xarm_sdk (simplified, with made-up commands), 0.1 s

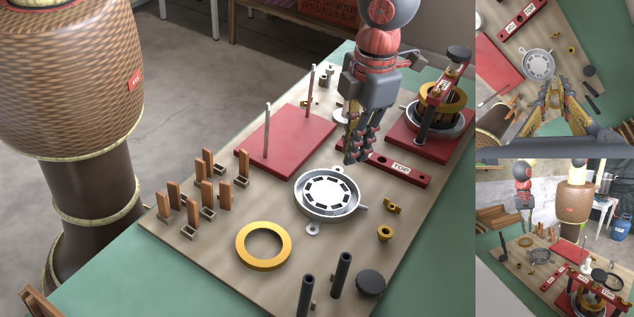R 706 -149 987, 0 0 -100, 58 -81 0, 15. Camera 663 -780 1530, -19 70 -69, 96 26 0
arm.set_servo_cartesian([705.9, -148.9, 987.4, -179.9, -0.2, 35.6])
arm.set_gripper_position(94)

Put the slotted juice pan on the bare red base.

arm.set_servo_cartesian([705.8, -148.6, 968.6, -179.9, -0.1, 35.6])
